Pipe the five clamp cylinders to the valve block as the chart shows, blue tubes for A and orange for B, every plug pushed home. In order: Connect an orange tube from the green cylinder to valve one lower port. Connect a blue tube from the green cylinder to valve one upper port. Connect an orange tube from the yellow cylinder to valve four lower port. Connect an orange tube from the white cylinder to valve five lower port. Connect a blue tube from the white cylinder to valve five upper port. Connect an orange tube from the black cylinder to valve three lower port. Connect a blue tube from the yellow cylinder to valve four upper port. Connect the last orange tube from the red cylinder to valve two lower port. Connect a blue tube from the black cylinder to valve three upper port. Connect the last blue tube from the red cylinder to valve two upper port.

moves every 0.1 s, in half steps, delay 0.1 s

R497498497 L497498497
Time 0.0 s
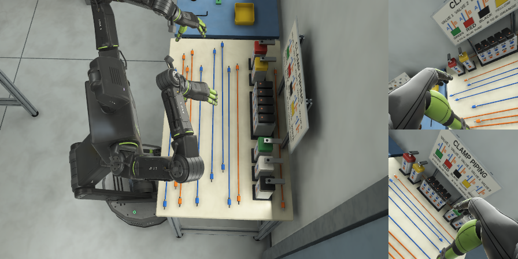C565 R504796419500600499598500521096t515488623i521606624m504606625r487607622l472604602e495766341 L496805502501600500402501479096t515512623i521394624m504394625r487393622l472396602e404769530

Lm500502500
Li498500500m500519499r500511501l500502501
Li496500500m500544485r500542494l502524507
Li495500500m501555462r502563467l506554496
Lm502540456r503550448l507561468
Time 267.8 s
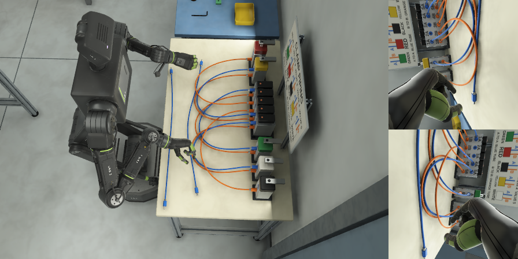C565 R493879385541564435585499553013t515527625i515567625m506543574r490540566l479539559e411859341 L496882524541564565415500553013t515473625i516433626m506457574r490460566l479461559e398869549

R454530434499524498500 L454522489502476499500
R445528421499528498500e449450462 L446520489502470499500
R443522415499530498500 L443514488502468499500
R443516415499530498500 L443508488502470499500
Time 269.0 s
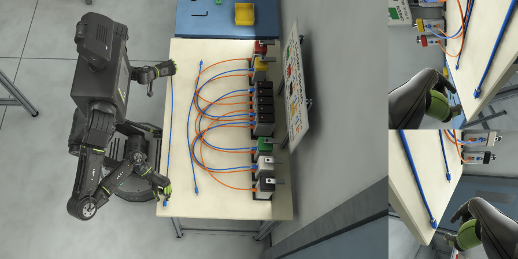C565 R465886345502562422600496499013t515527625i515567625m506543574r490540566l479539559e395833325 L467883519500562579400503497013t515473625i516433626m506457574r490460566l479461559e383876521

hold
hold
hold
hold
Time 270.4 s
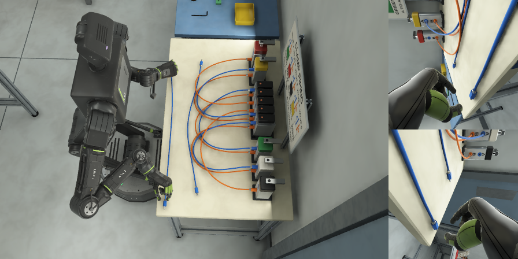C565 R465888346498562421600497495008t515530624i516564625m506543574r490540566l479539559e394840329 L468888520497562579400503493013t515473625i516433626m506457574r490460566l479461559e385876522

R503540510t500498501i499503501m500500501r500500501l501500500 L503544503
R502530506i499503501 L501532502
R501520502t499494501l500500501 L500522500
R501512502 L501512502
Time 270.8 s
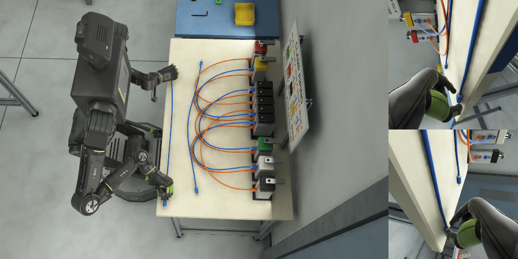C565 R466897348499562421600496496005t515533624i516562625m506543575r490540566l479539559e393846333 L468897520496561579400503493013t515473625i516433626m506457574r490460566l479461559e384875523

R501504502 L501506502
hold
R501500502 Li499500500
hold
Rt502499501
Lt501500500
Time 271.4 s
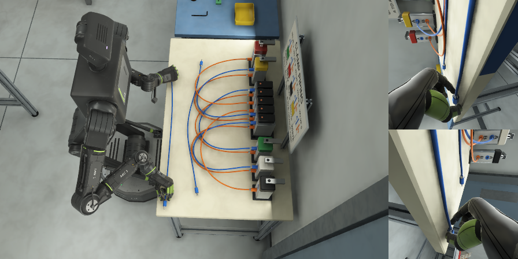C565 R466898348499562421600496496008t514531624i515563625m506543575r490540567l478539560e392847333 L468899520497562579400503493013t514473624i515433626m506457574r490460566l479461559e383875524

Rt502505500i501495500 L503500503i500501500
R502498499t501506500 L504500502
Ri500494500 L504498502i500501499
Rt501505500i501494500 L504500502
Rt501505500i501494500 Lt501500500
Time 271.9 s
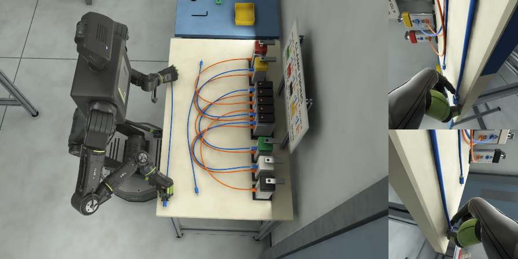C565 R466898348499562421600497496000t514536625i516558626m506543575r490540567l478539560e392847333 L468898520497562579400503493013t515473625i515434625m506457574r490460566l479461559e384875523

Rt501504499i501496499m500500499r500500499l501500499
R501498502499500508500t501508497i501493497m500500497r500500497l501500498 Li500499501
R504496502498500523500t501513496i502486495l501500497 Lt502500500
R507492505500500531500t501509497i501490497m500500497r500500497
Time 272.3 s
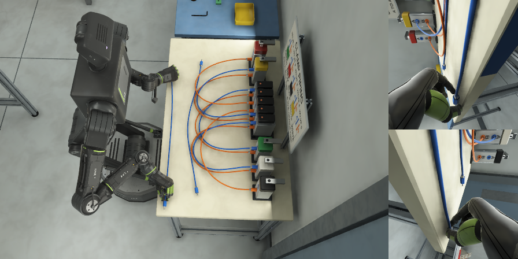C565 R466898348496561421600501496000t515537624i516557626m506543573r490540565l479539559e393847333 L468899520497562579400503493014t515474625i515433625m506457574r490460566l479461559e384875523

R508492503501500536500t501508498i501492498m500500497r500500497l500500497
R507492502500500537500i501492498m500500497r500500497
R506494500500500537500m500500497l500500498 L501500502t501499499
R506494500501500536500m500500497r500501498l500501498
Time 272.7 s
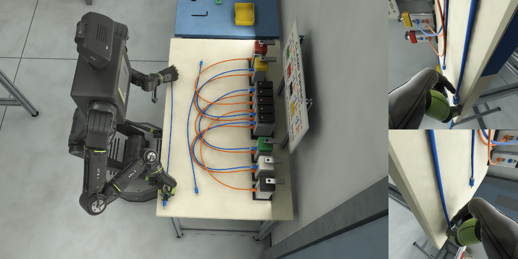C565 R466897348480559421596527496000t515537625i516556626m506543569r490540561l479540555e399850334 L469898520497562579400503493014t515474625i515433626m506457574r490460566l479461559e384875523

R506494500501500536500
R504496502502500527500 Lt501499500
R503498503500500513500
hold
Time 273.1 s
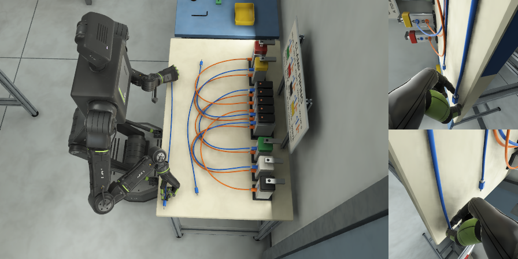C565 R467896348467554422587548497000t515537625i516556626m506544567r490541560l479540554e407854335 L469898520497562579400503493013t515473624i515433626m506457574r490460566l479461559e384875523

hold
Li500501499
Lt500496501i500507500
Ri501491497r500501499 L504500502500500497500i500506500
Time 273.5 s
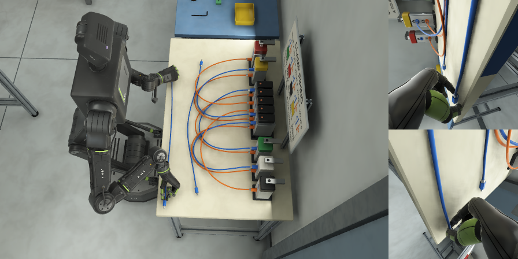C565 R467896348467554422587548497000t515537625i516556626m506544567r490541560l479540554e407854336 L469898520497562579400503493013t515473624i515434625m506457574r490460566l479461559e384875523

Lt500496500
L504500502500500497500t500499500i501507500
Rm500501499
Lt501499499i501507499
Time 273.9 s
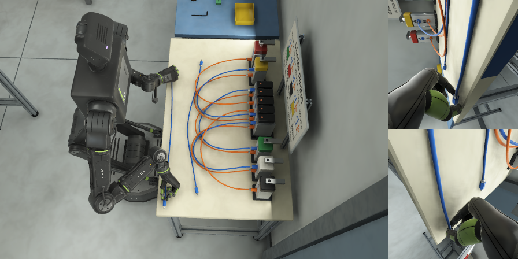C565 R467896348468554422588548497000t515536625i516556626m506544567r490542559l479540554e407854335 L469898520498561579400505493009t514473625i516441626m506457574r490460566l479461559e384875523

Ri501492498 Li501508499
R501500502t501504498i501497498m500500502r500500502l500500501 Lt501491498i501506498
R501502502t501496499i500505499m500501504l500500502 Lt502486497i502509496m500500498r500500498l500500498
R500502503500500497500t500491500i499510499m500499506r500499506l500499506 Lt502481496i502512495m500500497r500500497
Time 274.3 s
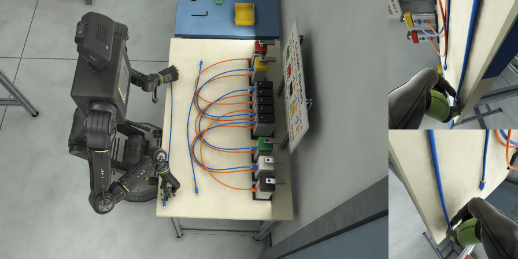C565 R467896348468554422588548497000t515536625i516556626m506544567r490542560l478540554e407854335 L469898520498561579400505493007t514474625i516447626m506457574r490460566l479461559e384875523

R500502503501500492500t500490500i499511499m500500504 Lm500500497l501500497
R500500503499500480500t500493500i499507500r500498503l501499503 Lm500500497r500500497
R498500501498500470500t500498500m500500502r500500502 Lm500500497r500500497l501500498
R497500497500500466500i499503501r500500501e467472483 Lm500500497l500500498
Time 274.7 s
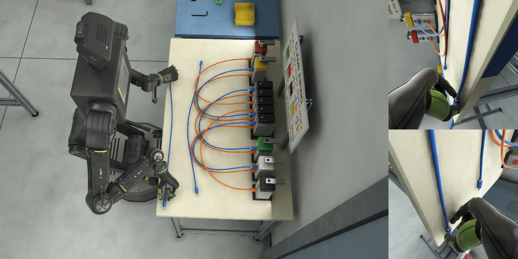C565 R466897348475557422593535496014t515526624i515566625m506544572r490540565l479539559e402852334 L469898520498561579400505493005t514472625i517448625m506457570r490460562l479461556e384875523

R498498491499500464500 Lm500500497r500500497l500500498
R498500489499500464500m500499501
R497502487498500467500i500499500 Lm500500497r500499497l500499498
R498504489499500472500
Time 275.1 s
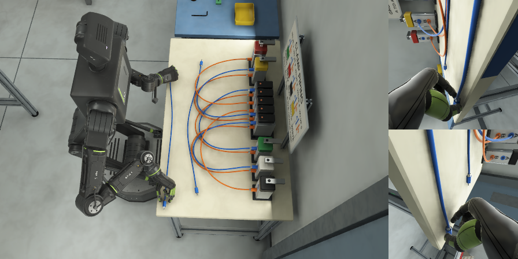C565 R466897346489561422599513496014t515527625i515568626m506544574r490540566l479539559e397847332 L469898520498561579400505493005t514472625i517448625m506457567r491460559l479461554e384875523

R499504493499500474500t500506500i500494500
R500502494500500484500 Lm500499498r499499499l500499498
R500502497499500493500i501494500
Rt500505500i501493500
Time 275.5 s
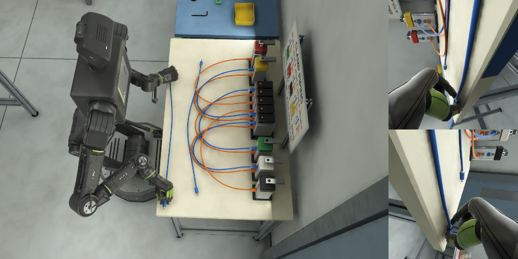C565 R466898344499562421600497496006t515532625i515562626m506543574r490540566l479539559e392843331 L469898520498561579400505493005t514472625i517448625m506456564r490459557l479459552e384875523

Rt500505500i501494500 Lm500499499r500499499
Rt501503500i500497500
Rt501505498i501494498m500500499
Rt502509497i502489496m500500497r500500497l500500498
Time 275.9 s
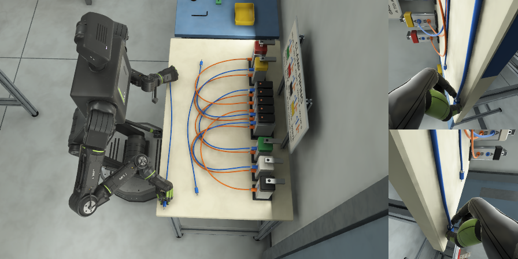C565 R466898344499561421600496496003t514534625i516559626m506543574r490540566l479539559e392843331 L469898520498561579400505493006t514472625i517448625m506455563r490458556l478459551e384875523

Rt501506498i501493497
Rm500500497r500500497l500500497
Rm500500497r500500497
R504498502t501508498i501492498m500500497l500500498 L504500502500502500500t502480494i502513494r500499500
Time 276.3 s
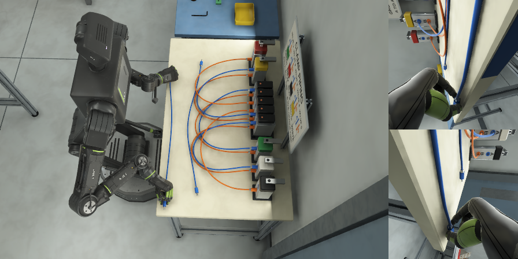C565 R466898344499561421600496496002t514534624i516558625m507543570r490540562l479539556e392843331 L469898520498561579400505493006t514472625i517448625m506455563r490458556l478459551e384875523

R507490502500498503500t502511496i502489496m500500497r500500497l501501498 L507492502500506503500t503472490i504520490
R513480502t502512496i502488496m500500497r500500497l501501498 L517480501500510506500t503471489i504521489
R528466502500498503500t502512496i502488496m500500497l500501498 L537466500500512506500t504470489i505522489
R545456501500498506500m500500497r499501498l500500498 L557456499501512507500t504479494i503516493l500499500
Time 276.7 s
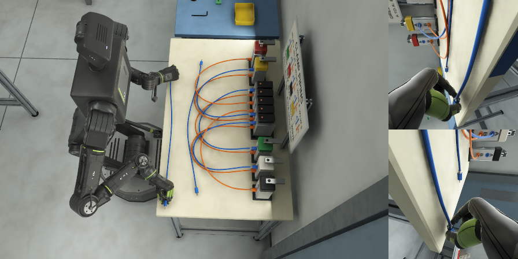C565 R469894344499561421600498497002t515534624i516558625m507544567r491540559l479540554e394843330 L473894519501561579400502499004t513470624i517448625m506455563r490457556l478459551e387876524

R560452499 L574454497500512506500t504487497i501510497r499500499e577524492
R568454500498492501500m500501498r500501498l500501498 L583454495500516503500i502511496e584520497
R569456501500482500500 L580456492500524500500i502513495e575512507
R565458502500472500500t501514496i502487496m500501498r500501499 L572460489500530500500t503485496i503516493
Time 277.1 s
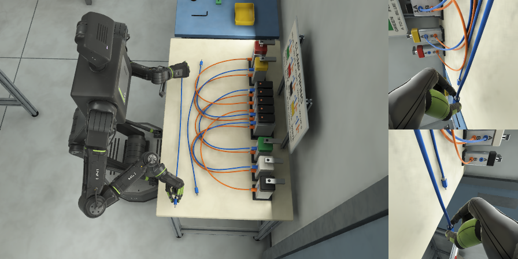C565 R483885343503561421600500504002t515534624i516558626m507545564r490541557l478541551e402843329 L490885518509561578401499512004t514470625i516446626m506455563r489457556l478458551e404881523

R564458504499466498500t502516495i503484494r499502499 L565460489502534499500t503482494i504518492
R561460503499462498500t502519494i503482493 L562462486500536497500t503479493i504520491
R562462505500462500500t503521492i504479491 L561464482499538498500t503476492i504522490
R563464506500462500500t503523491i504477490 L561466479500538500500t503474491i505524488
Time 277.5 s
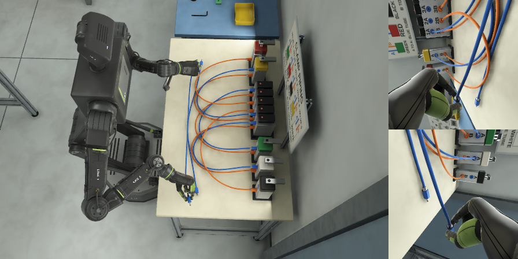C565 R497877344523561424595501530001t515535624i517558626m507545563r490543556l478541551e407833323 L504876514530561574407500538004t515470625i516447625m506455563r489457556l478458551e415880528

R565466508500462497500t503525490i503474488 L563468472500538500500t503473490i505526487
R565468508500462497500t504524490 L562470468500538500500t504474490
R563470509500460500500t505524490 L561470464499538498500
R562470510500460500500 L561472461499538498500
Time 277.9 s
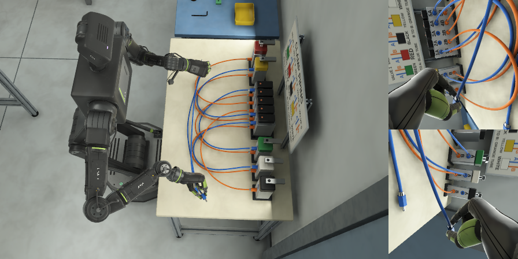C565 R512870345544560433583500555001t513536624i517558626m507545563r490543556l478541551e411824321 L519870506549560563422500562003t514469624i517446626m506455563r489457556l478458551e429877533

R562474510500462500500 L559474458500538500500i504525487
R562476510500462497500 L559478452500538500500
R561478513500462497500 L557482446499538498500
R559480513502462499500 L556482442499538498500
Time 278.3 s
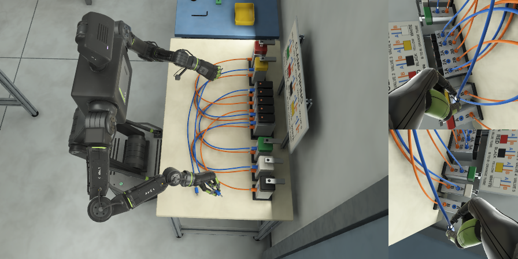C565 R525865347559560446567500574001t514536624i517558626m507545563r490543556l478541551e414823320 L531865496563560549439499579003t514469624i518447626m506455563r489457556l478458551e439874535

R556482513502464499500 L551484443497536500500
R552484511499466498500 L548486443497536500500
R543486510499466498500t506524490 L541490441500536500500
R536488511499466498500 L533492437500534500500
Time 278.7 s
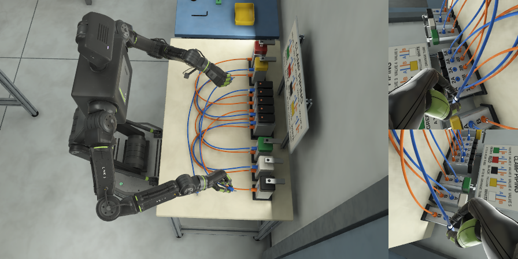C565 R538862351571560463545501589001t514536624i517558626m507545563r490543556l478541551e422822321 L543862482575559530463500593003t514469624i518447626m506455563r489457556l478458551e451868535

R530490511499466498500 L525494431499536498500
R526494515499464498500t505520493i502479491l500501500 L520496425497538500500
R529498515500464497500t504512496i501486495 L523500428497536500500t506475491i504525487
R531504515500466500500t504511497i501488496 L528506434500532500500
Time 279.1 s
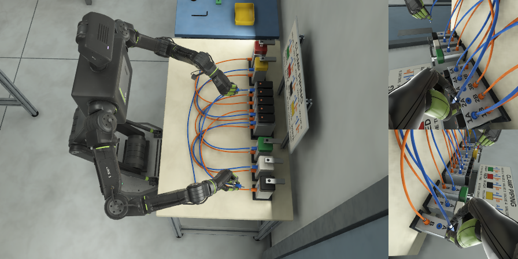C565 R545861354579559483520500598001t515535624i516558626m507545563r490543556l478542551e429824323 L550861466580559509489500599003t514469624i518447626m506455563r489457556l478458551e460863533

R537516513500476500500 L536518453500524500500
R545530506499486498500 L545530472500514500500
R539534503t501512496 L539530487
R528524502 L526522496497502500500
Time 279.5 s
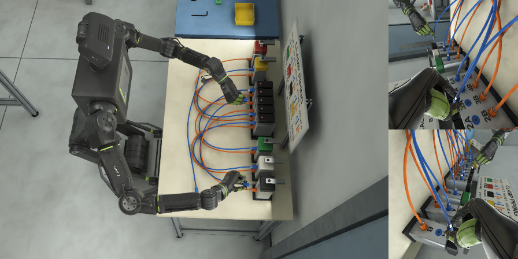C565 R554866356581558497504500600002t517534625i516558626m507545563r490543556l478542551e440833330 L559865456581559498503499600003t515469625i516447625m506455563r489457556l478458551e468858528

R513510502500500500500 L513512502i505524488
Lt504482495i503517493
Rt499511496 Lt503488497i502512496
Li503513495
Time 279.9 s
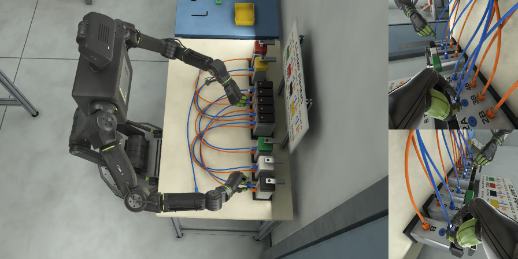C565 R557869356581559497504500600002t517535624i516558626m507545563r490543556l478542551e445836333 L561868456581559497504500600004t516470625i516446626m506455563r489457556l478458551e469858527

R498500501
Lt501488497i502514494
hold
L496496501
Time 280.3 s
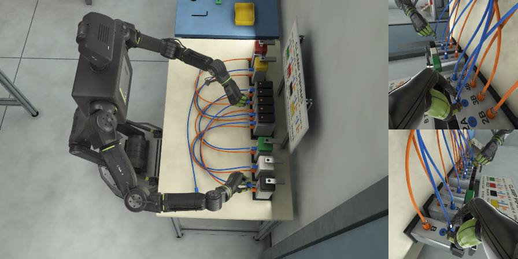C565 R557869356581559497504500600002t516535624i516558626m507545563r490543556l478542551e445836333 L561868455581559497504500600005t516470625i517447625m506455563r489457556l478458551e469858527

hold
hold
L497498503
hold
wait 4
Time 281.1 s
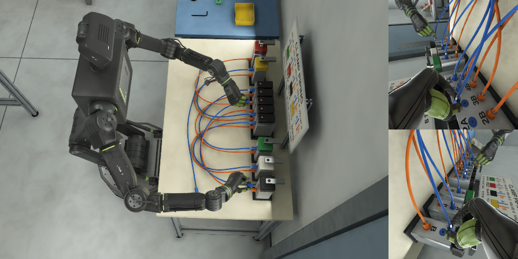C565 R557869356581559497504500600002t516535624i516558626m507545563r490543556l478542551e445836333 L561868455581559497504500600005t516471625i516447625m506455563r489457556l478458551e469858527

R501502502500498503500i502487495 L501504502501500504500
R504508502499494508500 L506510500501502507500
R507514502500490513500 L509518498501504510500
R510518502500488513500 L511524498500502513500t500486496
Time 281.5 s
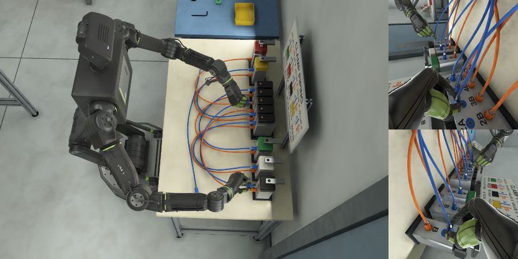C565 R558871356579562499501500600002t516534624i516558626m507545563r490543556l478542551e447836335 L562870455579562496505500600005t516471625i516447625m506455563r489457556l478458551e470857526

R507518502500488513500 L511520498500502513500
R503510503501492510500t499512497 L507514499501502510500
R500502503
R497498503498500501500
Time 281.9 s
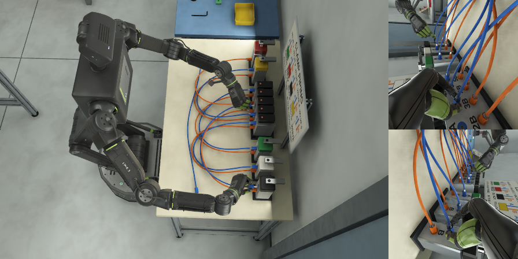C565 R560875356573568506494499600002t514534624i516558625m507545563r490543556l478542551e455835339 L564875454573568496506500600005t515470625i516447625m506455563r489457556l478458551e473855523

hold
hold
hold
hold
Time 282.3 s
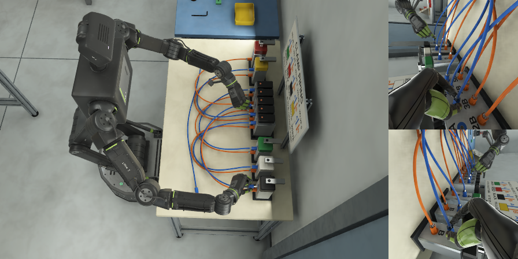C565 R559874356573568505494499600002t514534625i516558625m507545563r490543556l478542551e455835339 L564874454573568496506500600005t515470625i516447625m506455563r489457556l478458551e473855523

L498498501
R495496504
hold
hold
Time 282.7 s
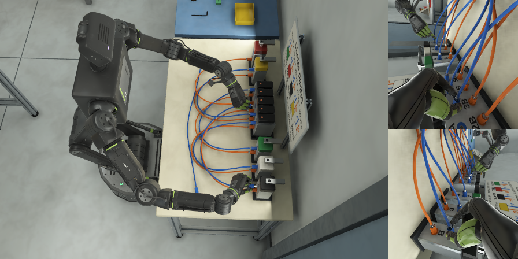C565 R559874356573568505494499600002t514534625i516558625m507545563r490543556l478542551e454835339 L564874454573568496506500600005t515470625i516447625m506455563r489457556l478458551e473855523

Rt502512496i502488496
hold
hold
hold
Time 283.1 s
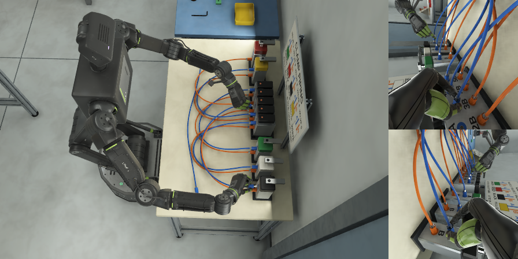C565 R559874356573568505494499600002t514534624i516558626m507545563r490543556l478542551e454835339 L564874454573568496506500600005t515470625i516447625m506455563r489457556l478458551e473855523

hold
hold
hold
R498498504500508503500 L500498503500496500500
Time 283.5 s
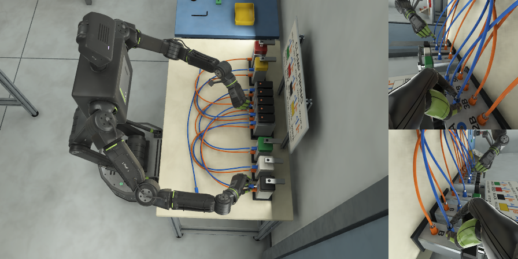C565 R559874356573568505494499600002t514534624i516558626m507545563r490543556l478542551e454835339 L564874454573568496506500600005t515470625i516447625m506455563r489457556l478458551e473855523

R501498504501518504500 L503500500500494500500
R505496503500514503500 L507500499
R510496502 L510498502
hold
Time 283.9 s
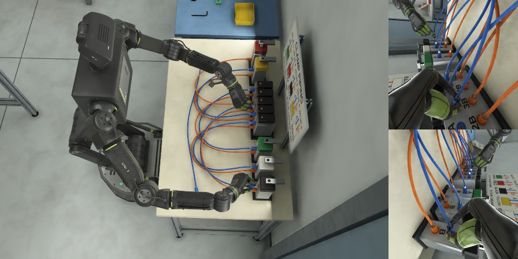C565 R561875356572570499503499600002t514534624i516558626m507545563r490543556l478542551e454835339 L566875454573568497504500600004t515470625i516447625m506455563r489457556l478458551e474855522

hold
R498496501 L500496503t501484495i503516493
Lt502482495i504518492
Lt501484495i502516493
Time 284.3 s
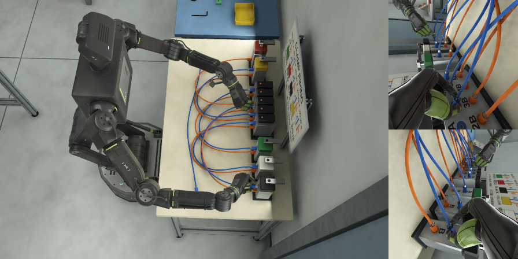C565 R561875356572570499503499600002t514534624i516558626m507545563r490543556l478542551e454835339 L566875454573568497504500600004t515470625i517447625m506455563r489457556l478458551e474854522

Lt501483495i503517493
Lt502481494i504519491
Lt502478493i504522490
Lt502485496i501515494
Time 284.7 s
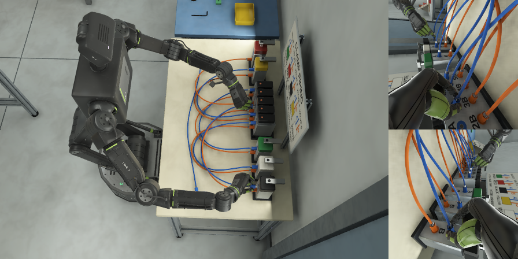C565 R561875356572570499503499600002t514534624i516558626m507545563r490543556l478542551e455835339 L566875454573568498503500600004t515470625i518447625m506455563r489457556l478458551e474854522

Rt502513496i502486495 Lt502484495i503516493
R503498503t502515495i503484494 L504498502t503477493i504523489
R508498503 L510498502t502484495i499517492
R513496502t502517494i503482493 L514496501t502480494i496519490
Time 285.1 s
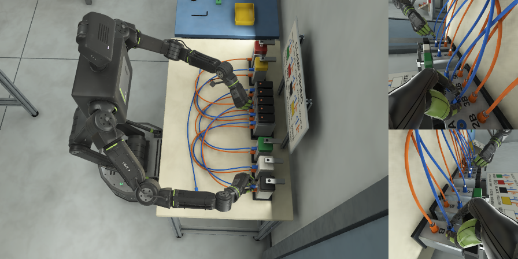C565 R562875356572570499503499600002t515535624i516558626m507545563r490543556l478542551e456835340 L567875454573568497504500600004t514470625i517448625m506455563r489457556l478458551e474854521

R517496501t502520493i503479491 L521496503t504476492i504522489
R518496503t502523491i504476489 L519496507t504472490i505524487
R515498503t502526489i505473487 L522496510t504469488i505527485
R517498501t503529487i506470485 L526496512t504466486i506530482
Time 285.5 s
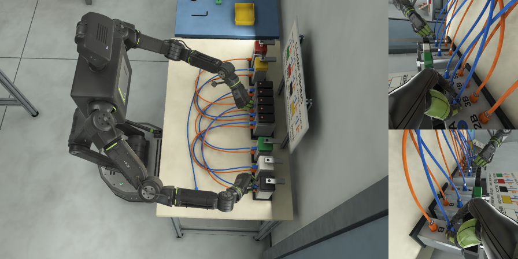C565 R563875356571570499502499600001t516535624i516557625m507545563r490543556l478542551e458835342 L568875454572569497504500600004t516471625i517448625m506455563r489457556l478458551e475853520

R520498502t503532485i506468483 L527498513t503464484
L522498513
hold
hold
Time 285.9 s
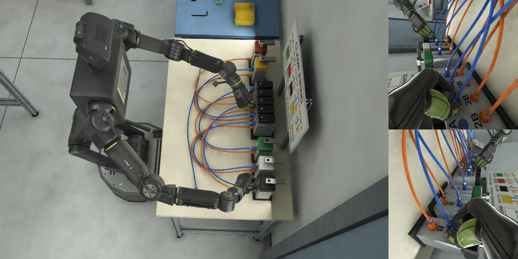C565 R565875356571570499502499600001t516535624i516557625m507545563r490543556l478542551e460834344 L569875454572569497504500600003t516469624i517447625m506455563r489457556l478458551e476852519

hold
R504498502 L511498509
R500498503 L502498506
R497498503 L498498504
